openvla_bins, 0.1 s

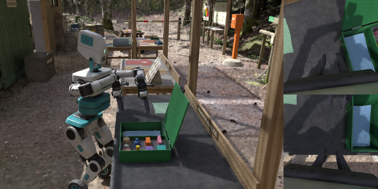R -155 118 1996, 18 93 31, -7 33 -94, 40. L 48 122 1983, 22 93 30, -7 33 -94, 40. Base. Camera 903, 1 -94 -33

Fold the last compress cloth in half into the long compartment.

128 128 128 128 128 128 80 128 128 128 128 128 128 79 128 128 138
